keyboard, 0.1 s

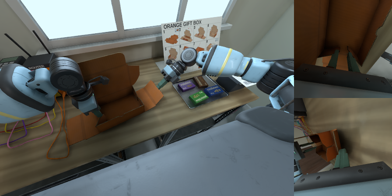R 59 396 368, -66 69 -28, 60 72 36, 0. L -217 384 216, 1 100 1, 48 0 -88, 28. Base. Head -18 53. Camera 447, 0 80 60, 100 0 0

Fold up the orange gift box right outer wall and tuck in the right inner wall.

R> a4 r8 s1
